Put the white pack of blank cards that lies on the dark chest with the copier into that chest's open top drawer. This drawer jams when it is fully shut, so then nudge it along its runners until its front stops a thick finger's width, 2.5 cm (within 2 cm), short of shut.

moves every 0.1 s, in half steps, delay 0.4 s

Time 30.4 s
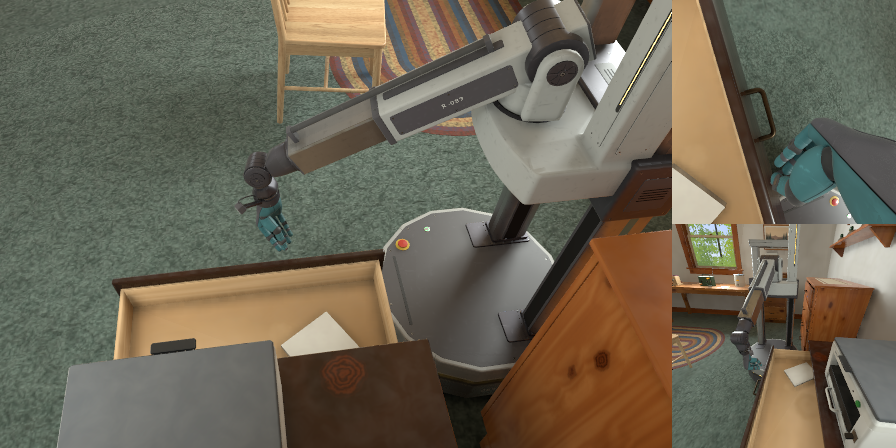C553 R472796454552564443457577547005t515537622i521557622m504557623r487557620l473559608e483729472

R505504460m500501500
R508502455
R510502441
R511504427t502496501
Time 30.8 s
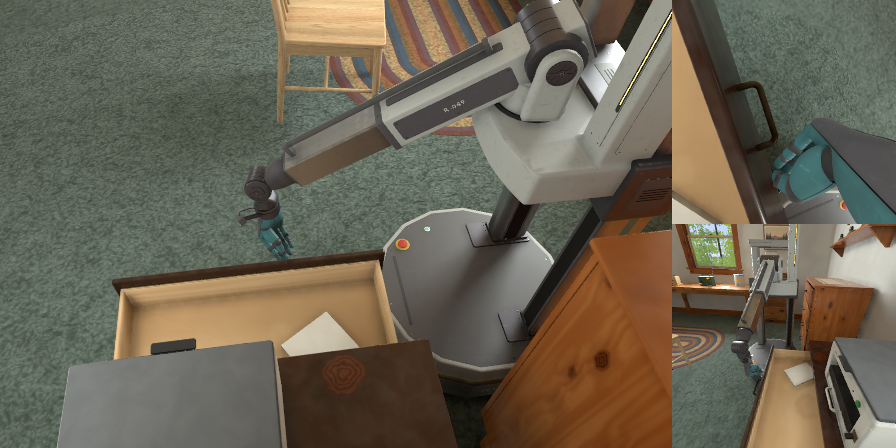C553 R472807452551561440460579547002t515540622i521556621m504556623r487557620l473559608e481741473

R512504417t502494502
R513504411t503494502
R514502407t503493502
R514502407t503492502
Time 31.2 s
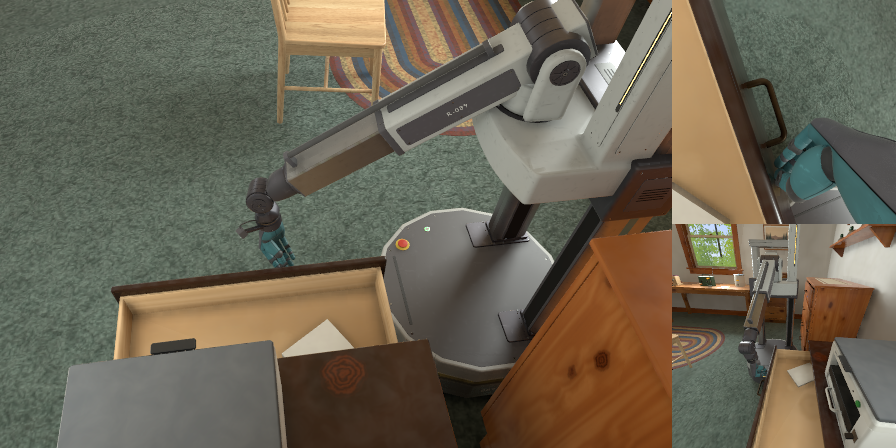C553 R474806442551562440460579547000t513543621i521557622m504556623r487557620l473559608e482741465

R514502409t503492502
R511502413t503491503
R509502422t503491503
R510502433
